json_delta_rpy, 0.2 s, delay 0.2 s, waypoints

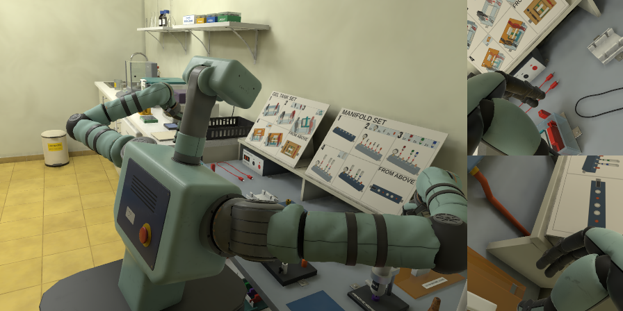R 645 -291 139, 29 -22 -93, 48 87 -5, 38, tips 12 14 104, 18 64 106, 4 65 106. L 326 456 246, 0 0 -100, -100 0 0, 81, tips 13 10 103, 18 -89 104, 3 -90 105. Base. Camera -258 -630 596, 57 76 -32, 81 -58 5

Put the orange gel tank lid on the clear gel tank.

{"right": {"position": {"x": 15.5, "y": -23.6, "z": -64.6}, "rotation": {"roll": 2.6, "pitch": -0.4, "yaw": 14.5}, "grip": 0.48, "thumb": {"thumb_x": 0.1, "thumb_y": -0.7, "thumb_z": 0.0}, "middle": {"middle_x": 0.0, "middle_y": -0.8, "middle_z": -0.1}}, "left": {"position": {"x": 0.1, "y": -0.1, "z": -0.1}, "rotation": {"roll": 0.1, "pitch": 0.2, "yaw": 0.0}}, "base": {"forward": 0.0, "left": -0.7, "turn_left": 0.0}}
